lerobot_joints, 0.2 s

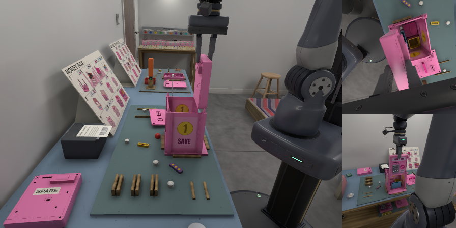R joints 33 8 90 0 82 -92, 356 -191 324, 0 0 -100, 86 -51 0, 26. Torso joints 506. Base. Camera 797 305 443, -49 -75 -44, -84 53 4
{"j1.pos": 32.8, "j2.pos": 8.4, "j3.pos": 89.9, "j4.pos": -0.2, "j5.pos": 81.7, "j6.pos": -91.9, "grip.pos": 24, "t1.pos": 506.3, "forward.pos": 0.0, "left.pos": 0.0, "turn_left.pos": 0.0}

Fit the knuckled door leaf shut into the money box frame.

{"j1.pos": 32.7, "j2.pos": 8.3, "j3.pos": 90.3, "j4.pos": -0.2, "j5.pos": 81.4, "j6.pos": -91.9, "grip.pos": 15, "t1.pos": 506.4, "forward.pos": 0.0, "left.pos": 0.0, "turn_left.pos": 0.0}
